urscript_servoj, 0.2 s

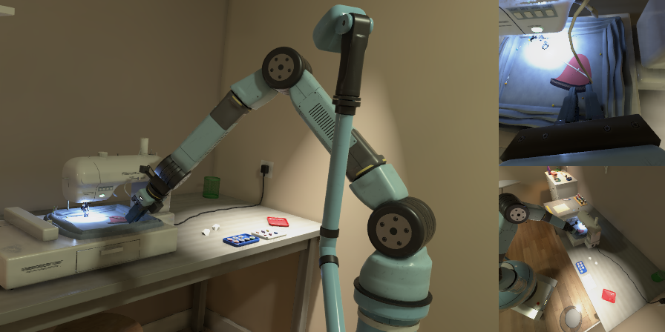R joints -52 41 13 101 -104 10 -77, 554 702 106, 35 54 -77, 84 -54 0, 17. Camera -942 473 526, 99 -8 -15, -6 -99 10
servoj([-0.9109, 0.7193, 0.2221, 1.7711, -1.8238, 0.1697, -1.3454])
rq_move(210)

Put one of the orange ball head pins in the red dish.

servoj([-0.9096, 0.7199, 0.2229, 1.7709, -1.8262, 0.1695, -1.3437])
rq_move(218)
